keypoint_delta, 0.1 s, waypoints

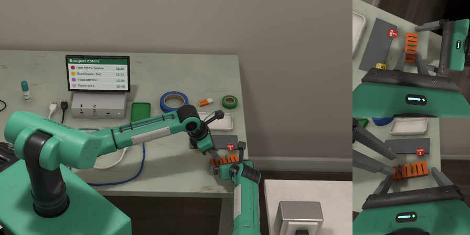R 211 1583 1365, -19 61 77, 97 1 23, 110. L 167 1540 1378, 49 87 5, 17 -4 -98, 31. Camera 1604, 1 70 71, 100 -2 0

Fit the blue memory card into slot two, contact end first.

R500466474502501500502499499 L481444498501499494499500506
